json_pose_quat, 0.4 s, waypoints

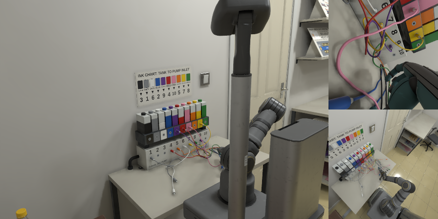R 392 -313 24, 23 -41 -88, 91 -22 34, 37, tips 12 5 95, 13 74 96, 6 37 62. Base. Camera -467 707 696, 79 -56 -26, -59 -81 -5
{"arm": {"position": [0.392, -0.313, 0.024], "rotation": [0.242, 0.780, 0.576, -0.028], "gripper": 0.037, "thumb": [0.012, 0.005, 0.095], "index": [0.013, 0.074, 0.096], "middle": [0.006, 0.037, 0.062]}, "base": [0.000, 0.000, 0.000]}

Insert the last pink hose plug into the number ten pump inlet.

{"arm": {"position": [0.391, -0.313, 0.039], "gripper": 0.038, "thumb": [0.013, 0.004, 0.095], "index": [0.012, 0.074, 0.096]}}
